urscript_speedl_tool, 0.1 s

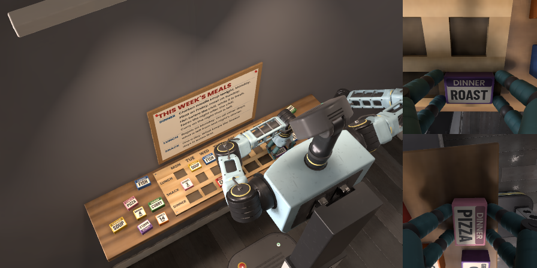R 548 1441 1026, 0 100 0, 42 0 -91, 37, tips 19 -27 131, 19 26 132, -19 27 131, -19 -27 131. L 310 1432 915, 0 100 -1, 87 0 48, 61, tips 19 38 131, 19 -40 131, -19 -39 131, -19 38 131. Base. Camera 1461, -2 82 58, 100 3 0

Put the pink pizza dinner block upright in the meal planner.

speedl(in_tool([0.000, 0.000, 0.000, 0.00, 0.00, 0.00]), a=5) # right
rq_move(210) # right
set_thumb([0.000, 0.092, -0.028]) # right
set_index([0.000, -0.142, -0.044]) # right
set_middle([0.000, -0.143, -0.044]) # right
set_ring([0.000, 0.143, -0.053]) # right
speedl(in_tool([-0.008, -0.002, 0.006, 0.00, 0.00, 0.00]), a=5) # left
rq_move(110) # left
set_thumb([0.000, 0.011, 0.001]) # left
set_index([0.000, 0.000, 0.000]) # left
set_middle([0.000, 0.000, 0.000]) # left
set_ring([0.000, 0.000, 0.000]) # left
set_base([0.000, 0.000, 0.00])
